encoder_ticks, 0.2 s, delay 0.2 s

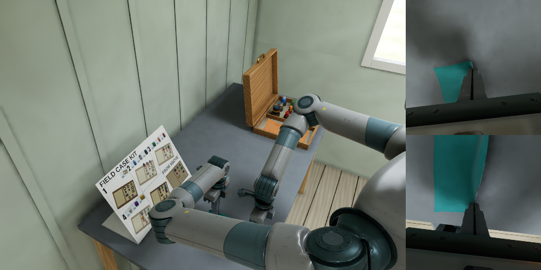R joints 84 6 -122 112 -109 63 -91, 418 25 26, 0 0 -100, 38 -92 0, 2. L joints 68 25 -92 91 69 -80 91, 596 99 26, 0 1 -100, 38 -93 -1, 2. Torso joints 797. Base. Camera -13 621 1045, 64 -48 -61, -60 -80 0
3005,2120,662,3321,803,2764,1017,2,2823,2332,1001,3085,2837,1140,3080,2,797,0,0,2048

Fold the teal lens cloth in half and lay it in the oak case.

3002,2124,658,3318,798,2761,1014,4,2819,2326,1001,3074,2834,1145,3080,3,797,0,0,2048
